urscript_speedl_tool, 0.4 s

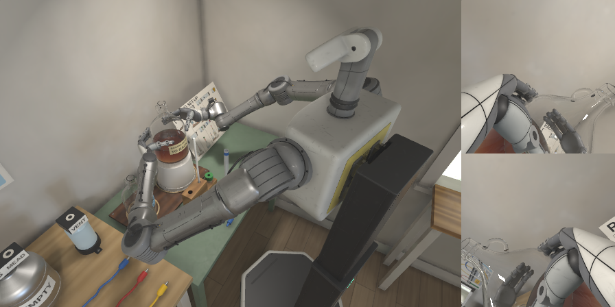R -263 773 1030, -54 2 -84, -84 0 54, 104, tips 7 -22 128, 25 113 134, 6 115 135, -11 113 131. L -317 774 940, 48 1 88, 88 0 -48, 104, tips 7 22 127, 24 -115 134, 6 -116 135, -12 -114 131. Base. Camera 1107, 0 69 73, 100 0 0

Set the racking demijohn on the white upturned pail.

speedl(in_tool([-0.032, 0.009, 0.005, 0.00, 0.01, -0.03]), a=5) # right
rq_move(0) # right
set_thumb([0.000, 0.000, 0.000]) # right
set_index([0.000, -0.003, 0.001]) # right
set_middle([0.001, -0.004, 0.000]) # right
set_ring([0.000, 0.000, 0.000]) # right
speedl(in_tool([-0.033, -0.008, -0.004, -0.01, -0.01, 0.03]), a=5) # left
rq_move(1) # left
set_thumb([0.000, 0.000, 0.000]) # left
set_index([0.002, 0.004, 0.002]) # left
set_middle([0.001, 0.006, 0.000]) # left
set_ring([0.002, 0.003, 0.001]) # left
set_base([0.000, 0.000, 0.000])
